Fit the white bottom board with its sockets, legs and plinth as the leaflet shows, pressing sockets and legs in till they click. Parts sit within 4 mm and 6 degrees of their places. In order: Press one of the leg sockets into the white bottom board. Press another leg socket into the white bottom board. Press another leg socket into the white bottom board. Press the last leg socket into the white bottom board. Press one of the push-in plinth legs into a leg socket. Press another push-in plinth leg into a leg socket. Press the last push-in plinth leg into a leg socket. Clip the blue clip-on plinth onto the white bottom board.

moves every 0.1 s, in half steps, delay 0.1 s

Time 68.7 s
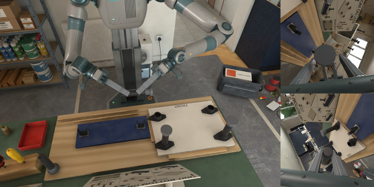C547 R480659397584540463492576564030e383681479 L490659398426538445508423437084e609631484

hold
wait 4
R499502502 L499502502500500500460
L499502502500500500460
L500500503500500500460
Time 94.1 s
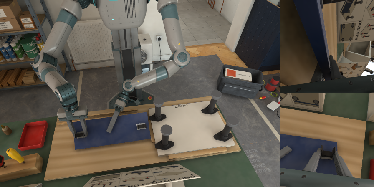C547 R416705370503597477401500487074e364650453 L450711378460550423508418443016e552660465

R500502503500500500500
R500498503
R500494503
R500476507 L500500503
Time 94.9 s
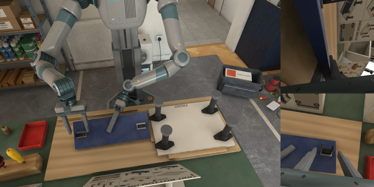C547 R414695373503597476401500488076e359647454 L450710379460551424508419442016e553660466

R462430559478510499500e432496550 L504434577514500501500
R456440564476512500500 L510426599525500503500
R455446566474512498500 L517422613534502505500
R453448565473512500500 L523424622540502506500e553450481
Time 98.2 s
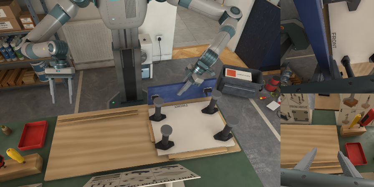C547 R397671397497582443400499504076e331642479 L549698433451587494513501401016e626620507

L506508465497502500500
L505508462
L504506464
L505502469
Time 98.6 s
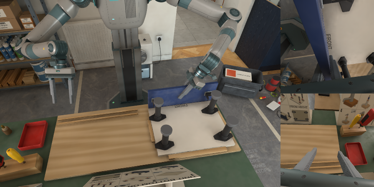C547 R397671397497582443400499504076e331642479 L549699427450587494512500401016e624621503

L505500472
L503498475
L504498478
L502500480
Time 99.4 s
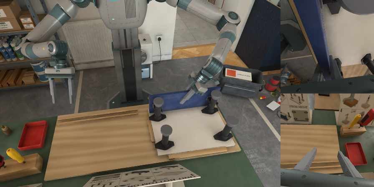C547 R397671397497582443400499504076e331642479 L551701419450587493512500401016e621623497

hold
hold
hold
L499504502498500499536
hold
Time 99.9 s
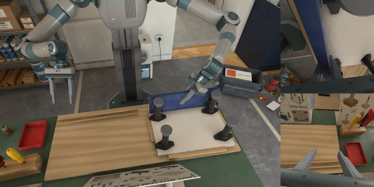C547 R397671397497582443400499504076e331642479 L551701419450586494513500401016e621623497

hold
hold
L500500503
L503494502
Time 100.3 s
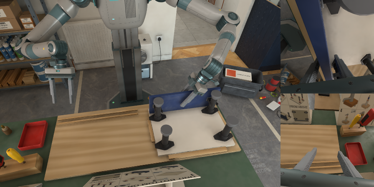C547 R397671397497582443400499504076e331642479 L550701419450587493513499401052e621624497

L509480504
L518456506
L530430507
L540404506e524448518
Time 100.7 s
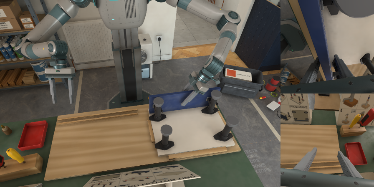C547 R397671397497582443400499504076e331642479 L552697419450587493513499401052e623621499

L546390511
L550382519
L554386531502500501500
L556392545
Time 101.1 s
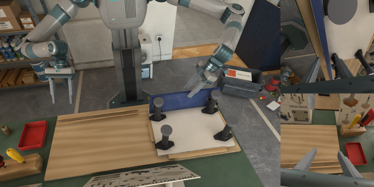C547 R397671397497582443400499504076e331642479 L560678421451587493513499401052e628611505

L555406554502500501538
L547420554
L536442543
L523464529
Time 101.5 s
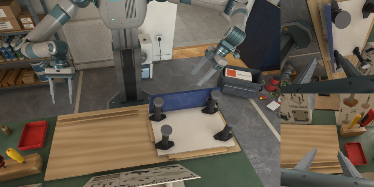C547 R397671397497582443400499504076e331642479 L569664428450587493513499401090e631605513

L513482517
hold
hold
hold
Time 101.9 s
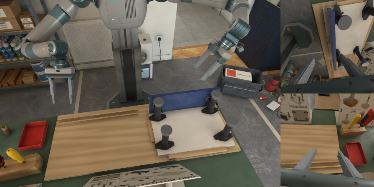C547 R397671397497582443400499504076e331642479 L572659432450586493513500401090e633603517

hold
hold
L498502503
L496502502
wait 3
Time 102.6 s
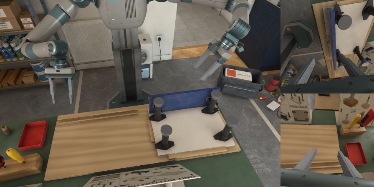C547 R397671397497582443400499504076e331642479 L571659432450586493513500401090e633603516

hold
hold
hold
hold
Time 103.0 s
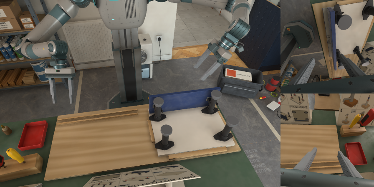C547 R397671397497582443400499504076e331642479 L571659432450586493513500401090e633603516

hold
hold
hold
hold
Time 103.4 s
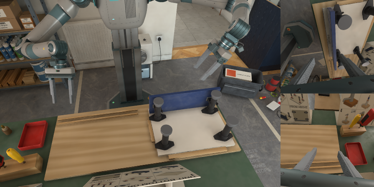C547 R397671397497582443400499504076e331642479 L571659432450586493513500401090e633603516

done
